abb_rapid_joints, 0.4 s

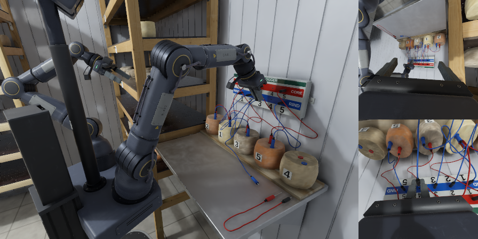R joints -4 16 -13 72 -25 56 16, 580 -397 1194, 53 -21 -82, 36 93 0, 10. L joints -31 -39 8 113 4 64 -17, 230 103 1292, 52 -63 -58, 77 64 0, 110. Torso joints 519. Base. Camera -213 -681 1404, 67 65 -36, 68 -73 -5
T_ROB_R: MoveAbsJ [-4.5,15.7,-12.8,71.9,-25.4,56.1,15.9], vmax, fine, tool0;
T_ROB_R: g_MoveTo 10.2;
T_ROB_L: MoveAbsJ [-31.0,-38.8,8.5,113.4,4.0,64.2,-17.1], vmax, fine, tool0;
T_ROB_L: g_MoveTo 110.0;
Set_torso [518.8];
Set_base [0.0,0.0,0.0];

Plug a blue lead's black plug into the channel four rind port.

T_ROB_R: MoveAbsJ [-2.4,19.7,-12.8,68.0,-23.6,55.1,14.0], vmax, fine, tool0;
T_ROB_R: g_MoveTo 0.0;
Set_base [-0.1,0.0,0.0];
